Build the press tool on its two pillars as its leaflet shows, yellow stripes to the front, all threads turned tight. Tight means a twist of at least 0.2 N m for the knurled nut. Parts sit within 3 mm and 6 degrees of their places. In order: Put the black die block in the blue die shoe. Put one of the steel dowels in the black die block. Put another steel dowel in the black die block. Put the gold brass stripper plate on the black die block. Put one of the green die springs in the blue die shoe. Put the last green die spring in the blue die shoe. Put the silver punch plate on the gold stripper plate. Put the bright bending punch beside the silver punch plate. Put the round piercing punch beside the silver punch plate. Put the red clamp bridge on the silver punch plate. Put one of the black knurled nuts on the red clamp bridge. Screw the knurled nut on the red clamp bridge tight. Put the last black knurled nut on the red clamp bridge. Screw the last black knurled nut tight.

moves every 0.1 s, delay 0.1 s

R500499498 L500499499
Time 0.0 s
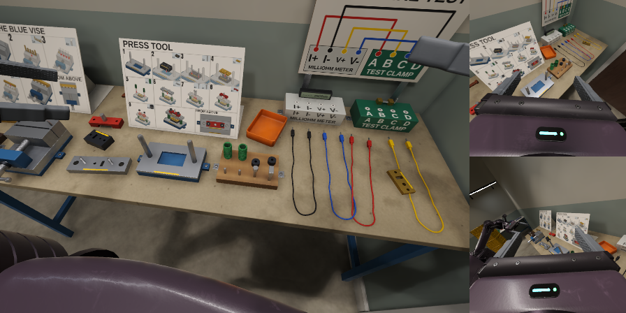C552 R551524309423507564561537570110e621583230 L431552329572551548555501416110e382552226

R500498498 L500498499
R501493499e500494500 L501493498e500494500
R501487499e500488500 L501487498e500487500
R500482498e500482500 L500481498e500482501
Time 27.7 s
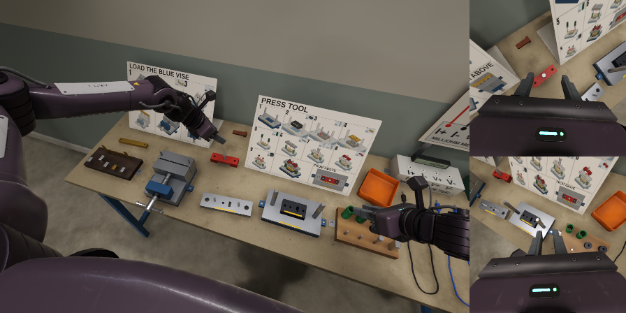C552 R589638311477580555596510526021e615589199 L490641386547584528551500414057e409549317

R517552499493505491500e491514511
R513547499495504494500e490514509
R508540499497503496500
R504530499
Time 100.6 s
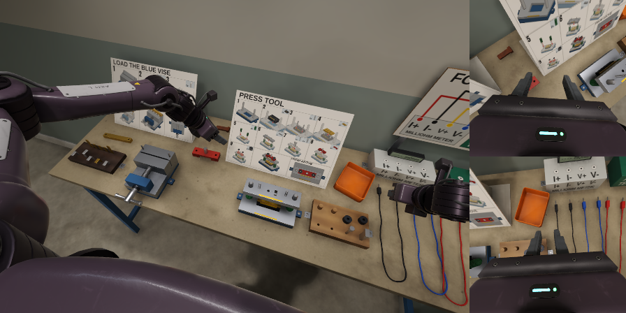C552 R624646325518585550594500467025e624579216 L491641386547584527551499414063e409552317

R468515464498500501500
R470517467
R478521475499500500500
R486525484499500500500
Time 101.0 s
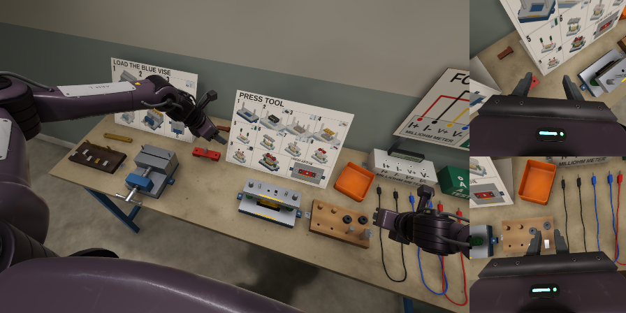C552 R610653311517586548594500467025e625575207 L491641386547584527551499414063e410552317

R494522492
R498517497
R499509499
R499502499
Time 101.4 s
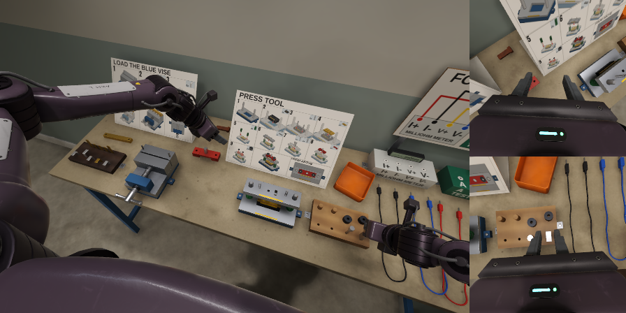C552 R608662308517587547594500466025e623578205 L491641386547584527551499414063e410552317

hold
hold
R501508499
R502517499500501501500 L500499499
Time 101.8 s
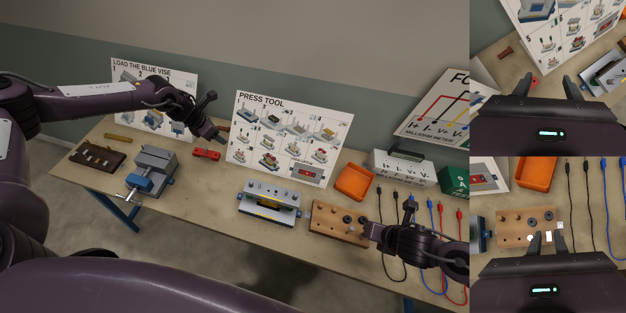C552 R608663308517586547594500467025e623578205 L491641386547584527551499414063e410552317

R501518499
R500515499
R499508498
R499502498
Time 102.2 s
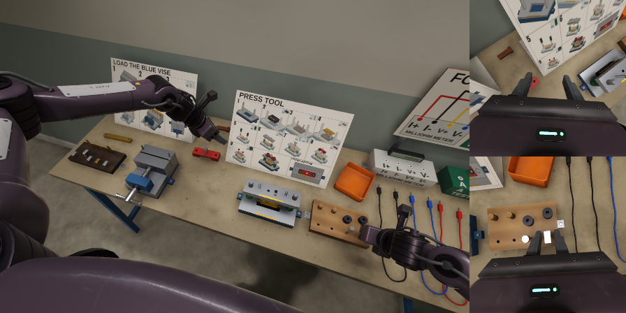C552 R608670308517587547594500466025e621581206 L491641386547584527551499414063e409552317

hold
hold
R500499499500500500475
hold
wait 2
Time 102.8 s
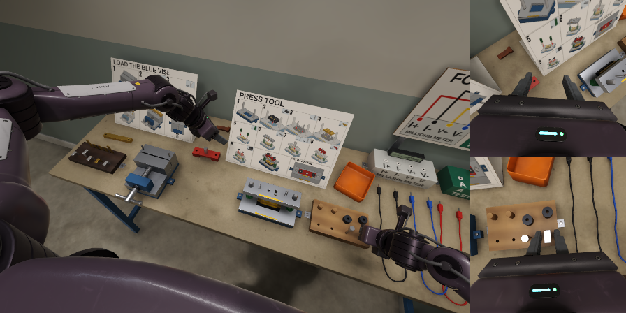C552 R608671308517587547594500466024e621582206 L491641386547584527551499414063e410552317

R499499499
hold
R499494499
R499484499
R497473500
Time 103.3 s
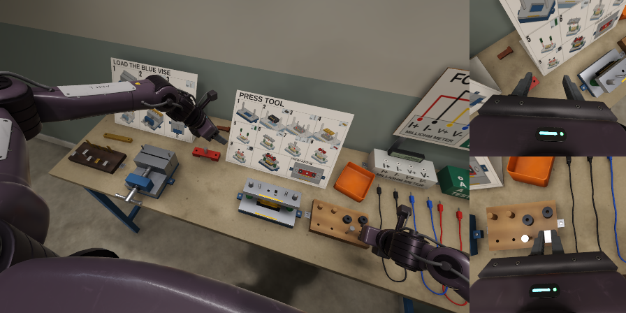C552 R608670307517587547594500466013e621581205 L491641386547584527551499414063e409552317

R494466501
R485464505
R472465512
R461466516
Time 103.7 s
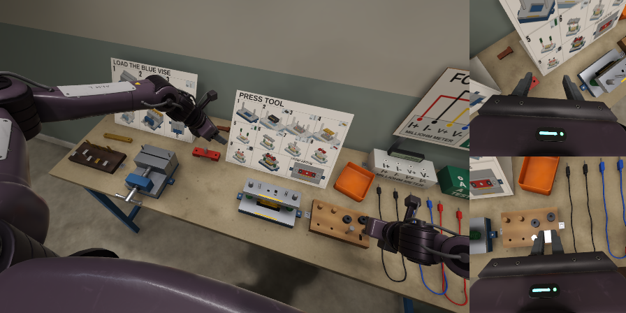C552 R605656309517587547594501466013e623577206 L491641386547584527551500414063e409552317

R457467518
R455469519
R453471519500499500500
R455476518e484505561
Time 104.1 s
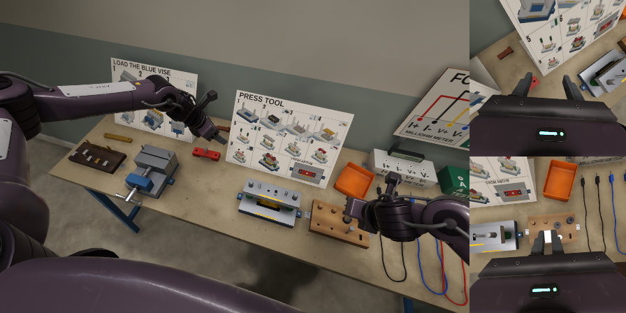C552 R587642317517587547594501466013e618589220 L491641386547584527551499414063e410552317

R462483515e500476560
R469488513e505460556
R470490511e500458552
R462491514e488459556
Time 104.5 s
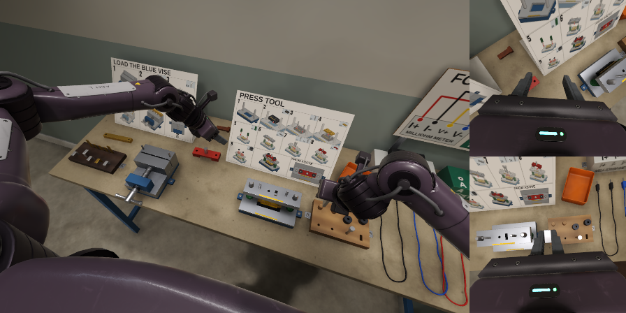C552 R570635324517586547594500467013e616582245 L491641386547584527551499414063e410552317

R453493518e473463559
R448495521e463467556
R449499520e459468548
R460509515e465476534
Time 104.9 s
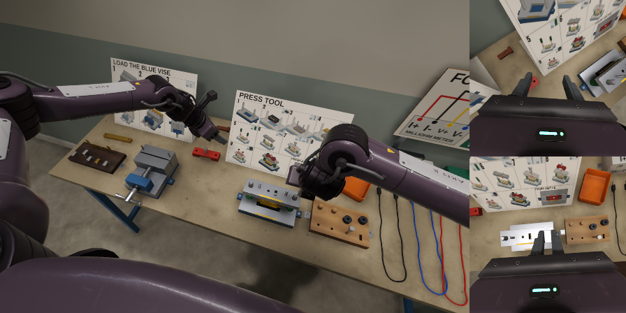C552 R550632333517587547594500467013e606565270 L491641386547584527551499414063e409552317

R474517509e474485521
R489520503e486493510
R499517499501499500500e495499503
R501509498
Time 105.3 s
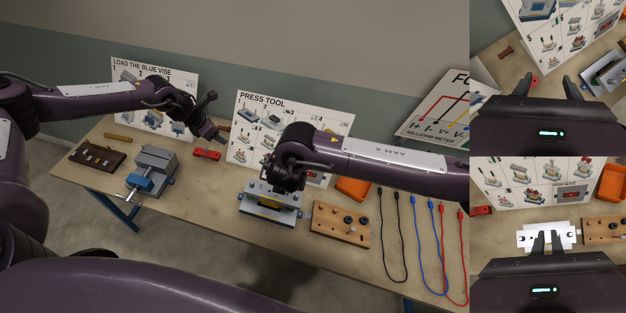C552 R539639338517587547594500466013e594557281 L491641385547584527551499414063e410552316

R500502498
hold
hold
hold
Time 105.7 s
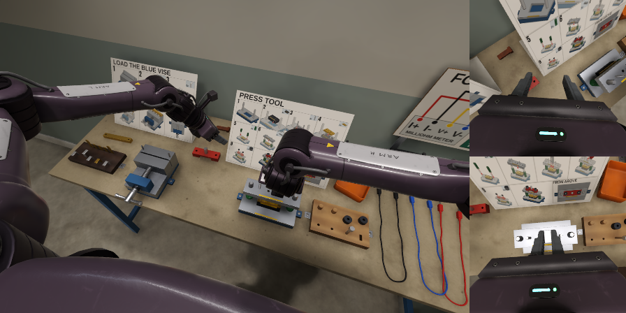C552 R538642338517586548594500467013e593558281 L491641386547584527551499414063e410552317

R501500498
R502501498499500501500
R502502499
R501502499
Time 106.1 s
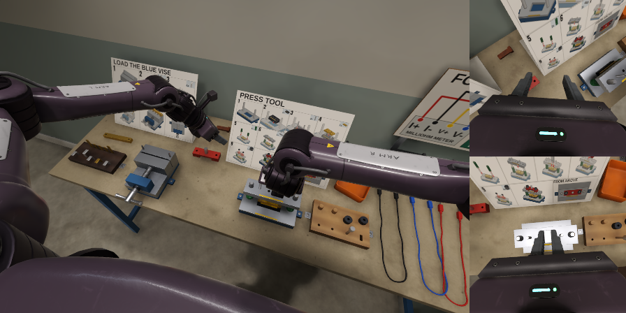C552 R538642338516587547594500467013e594558281 L491641386547584527551499414063e410552317

R500503498
R500503498
R501504499
R501504499
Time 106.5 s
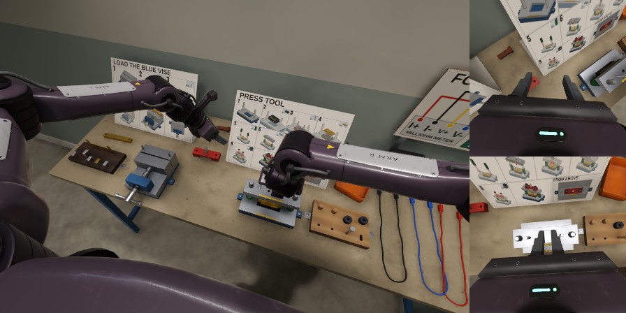C552 R538644338516587547594500467013e594559281 L491641386547584527551499414063e410552317

R501504498
R500505498
R500504499
R500504498
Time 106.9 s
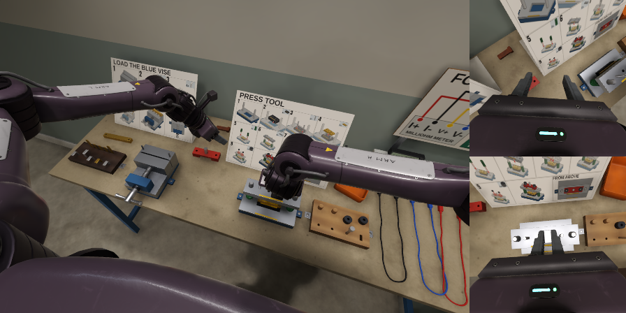C552 R538646338516587547594500467013e593560281 L491641386547584527551499414063e410552317

R499504498
R500504498
R500504499
R500504499
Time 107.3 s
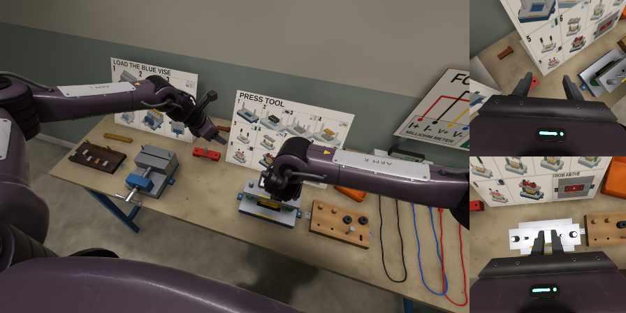C552 R538648338516587547594500467013e593561281 L491641386547584527551499414063e410552317

R500504498
R500504498
R500504499
R500504499
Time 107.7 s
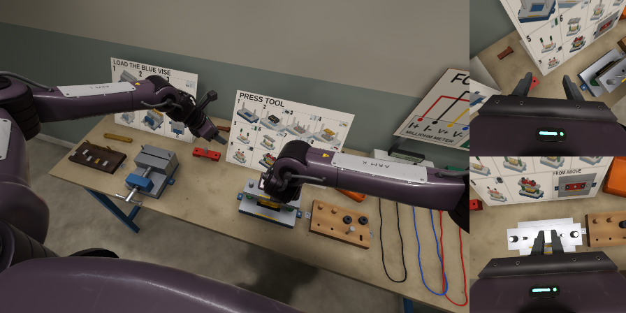C552 R538651338516587547594500467013e593562281 L491641386547584527551499414063e410552317

R500504498
R500504498
R500504499
R500504499
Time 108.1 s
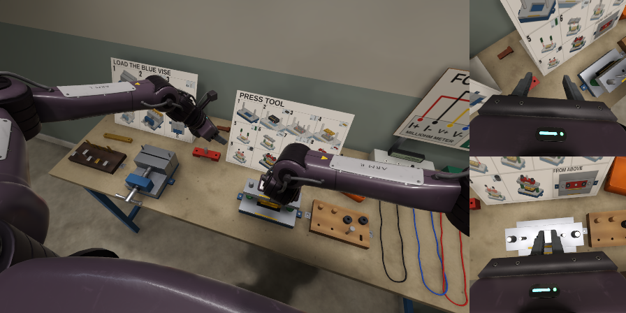C552 R538653338516587547594500467013e592564280 L491641386547584527551499414063e410552317

R500504498
R500505498
R500505498
R500504498
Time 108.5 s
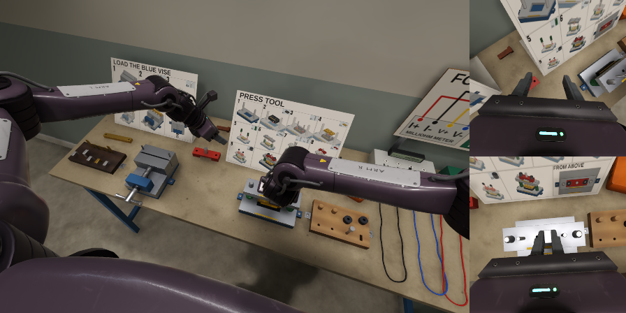C552 R538656338516587547594500467013e592565280 L491641386547584527551499414063e410552317

R500504499
R500504499
hold
hold
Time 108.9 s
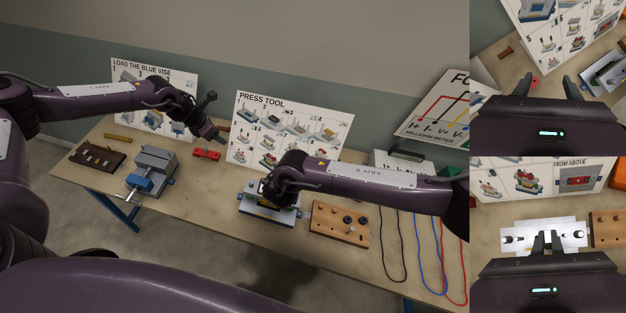C552 R538658338516587547594500467013e592566280 L491641386547584527551499414063e410552317

hold
hold
R500500498500500501514
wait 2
R500500498500500500500
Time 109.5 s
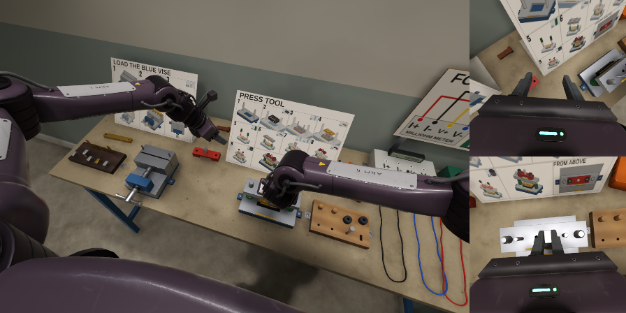C552 R538658338516587547594500467013e592566280 L491641386547584527551499414063e410552317

hold
hold
hold
hold
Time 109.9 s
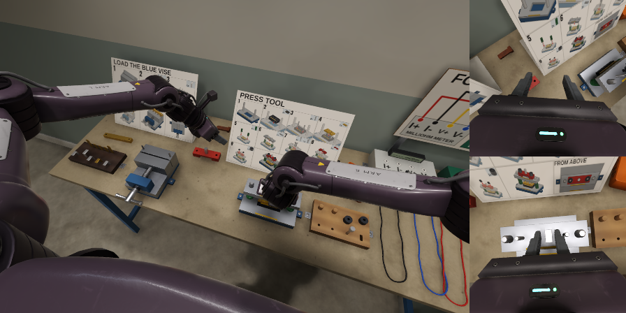C552 R538658338516587547594500467027e592566280 L491641386547584527551499414063e410552317

R502494499
R501484499
R501472499
R501464498
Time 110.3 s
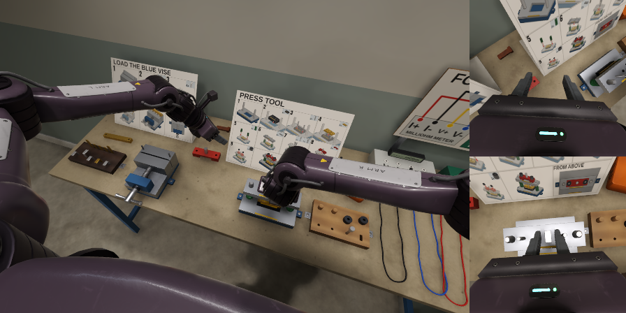C552 R538654338516587547594500467027e592565280 L491641386547584527551499414063e410552317

R513466493
R533479484
R548491478e541488472
R552497476e543488466
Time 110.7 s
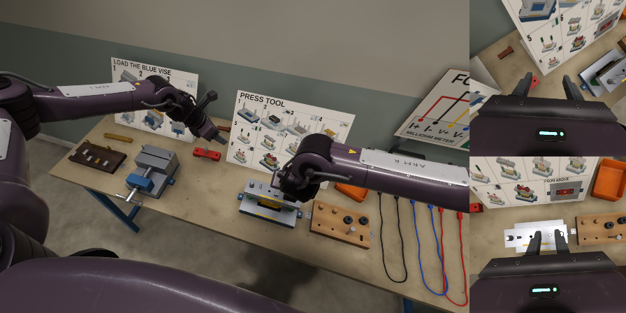C552 R548642334516587547594500467027e601558276 L491641385547584527551499414063e411552316

R552501476
R550504477
R549508477
R548512477
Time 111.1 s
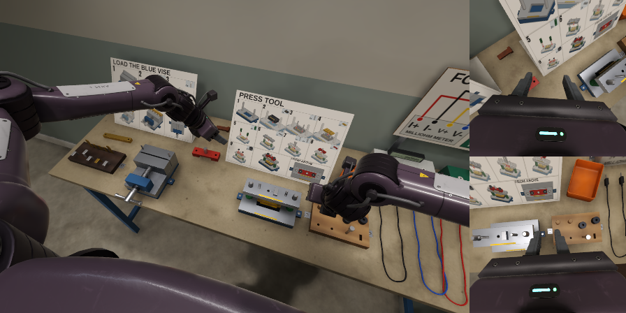C552 R570643324516587547594501467027e618554258 L491641386547584527551499414063e409552317

R547516477
R547521478e517498455
R540525481e509500467
R528528487
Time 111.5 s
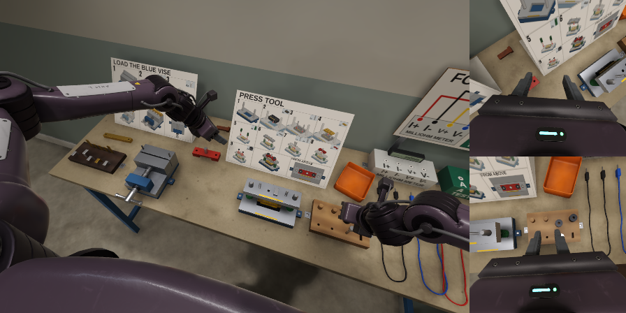C552 R591651314516587547594500467027e629553236 L491641386547584527551499414063e409552317

R517528492
R507524496
R500515498
R499506498500501500500
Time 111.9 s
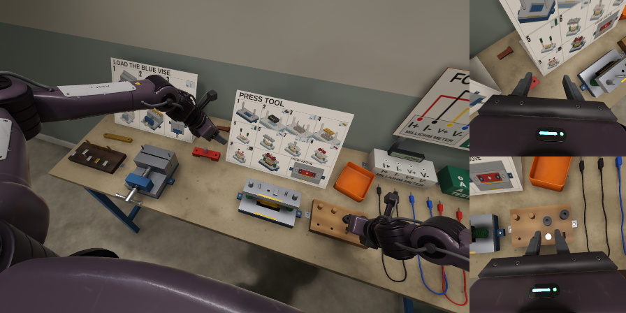C552 R597663311516587547594500467027e629556231 L491641386547584527551499414063e409552317

hold
hold
R499499499
R499503500
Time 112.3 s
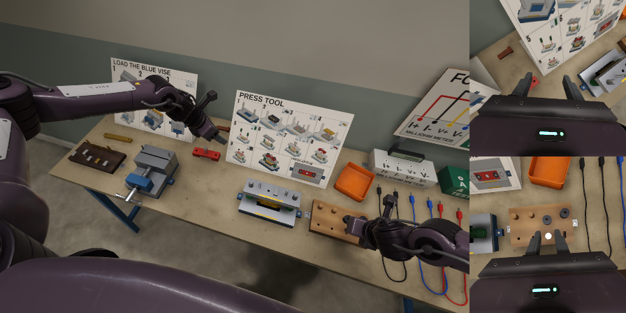C552 R597664311516587546594500466027e629557232 L491641386547584527551499414063e409552317

R500511500500499500500
R500515499
R500514499
R500510499501500499500
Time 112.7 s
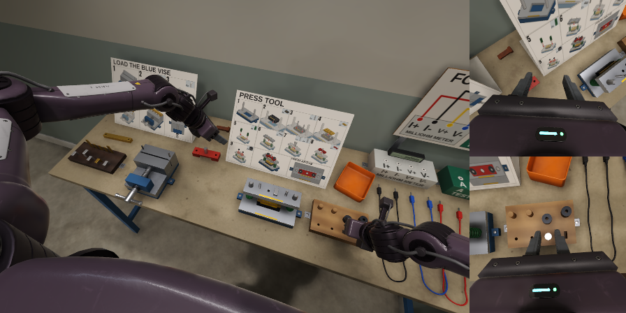C552 R597669311516587546594500467027e629559233 L491641386547584527551499414063e410552317

hold
hold
hold
hold
R499499499500500501473
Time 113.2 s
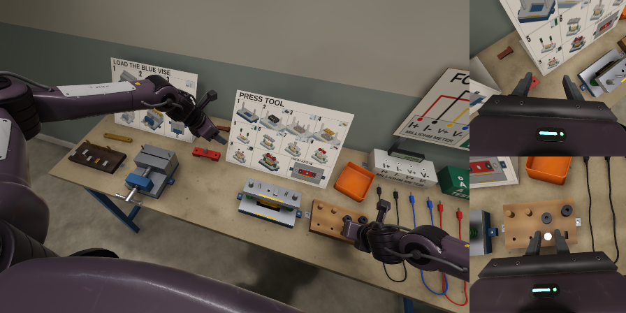C552 R597671311517587547594500467027e628560235 L491641386547584527551499414063e409552317

hold
hold
hold
hold
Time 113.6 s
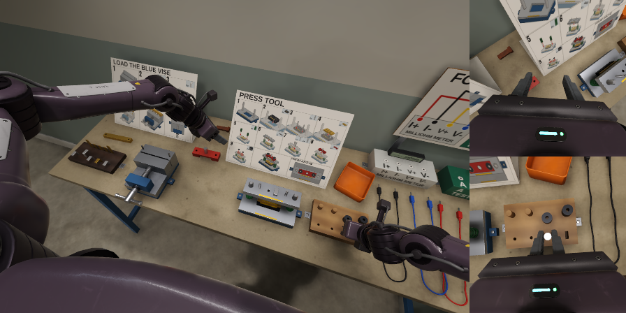C552 R597670311516587547594501467015e628560234 L491641386547584527551499414063e409552317

hold
R500494499
R500485499
R499476500
R496470501500498499500
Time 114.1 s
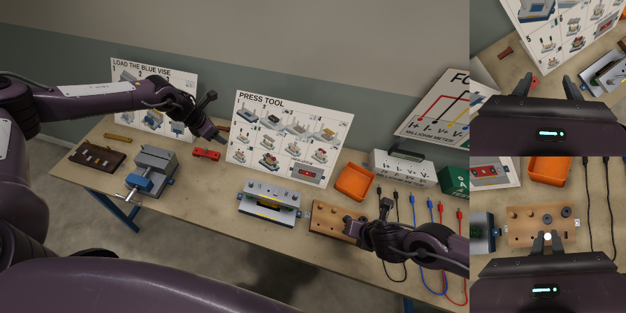C552 R597666311516587547594501467014e629559233 L491641386547584527551499414063e409552317

R488466504500494500500e501486500
R476465510500488500500
R466466515500483500500
R460467517500480500500
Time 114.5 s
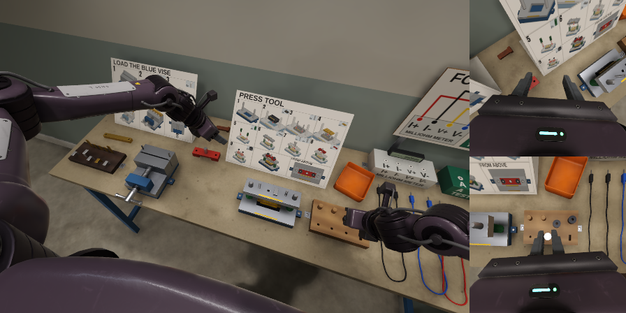C552 R589651315510587549598500480014e630553232 L491641386547584527551499414063e409552317

R457469518500479500500
R455471518500479500500
R454473519500479500500e488490532
R452477519500478500500e486490535
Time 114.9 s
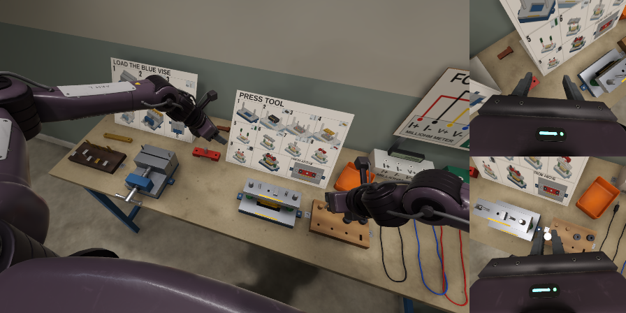C552 R570638324494587549599500512014e628549240 L491641386547584527551499414063e410552317

R450483520500478500500e483492538
R450489520500478501500e480495537
R450494520501479501500e477497537
R450498520501479500500
